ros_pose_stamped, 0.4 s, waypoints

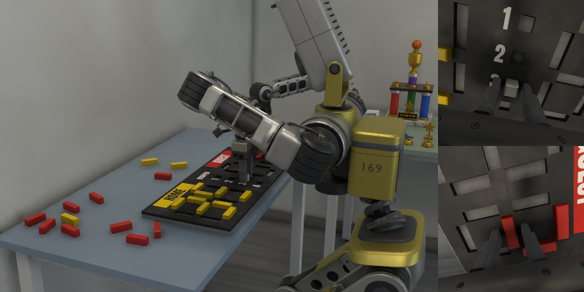R 332 -289 35, 0 -1 -100, 100 -1 0, 33. L 305 -81 35, -1 0 -100, -1 -100 0, 33. Base. Camera -180 1239 592, 38 -87 -31, -92 -40 0
right_pose: {position: {x: 0.3316, y: -0.2892, z: 0.0346}, orientation: {x: 0.711, y: 0.704, z: -0.004, w: 0.001}}
right_gripper: {position: 0.0325}
left_pose: {position: {x: 0.3055, y: -0.0808, z: 0.0350}, orientation: {x: 1.000, y: -0.006, z: -0.006, w: 0.000}}
left_gripper: {position: 0.0328}
base: {forward: 0.0000, left: 0.0000, turn_left: 0.000}

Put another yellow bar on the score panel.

right_pose: {position: {x: 0.3317, y: -0.2892, z: 0.0405}, orientation: {x: 0.711, y: 0.704, z: -0.004, w: 0.001}}
right_gripper: {position: 0.0329}
left_pose: {position: {x: 0.3056, y: -0.0807, z: 0.0415}, orientation: {x: 1.000, y: -0.005, z: -0.008, w: 0.001}}
left_gripper: {position: 0.0329}
base: {forward: -0.0001, left: 0.0000, turn_left: 0.000}
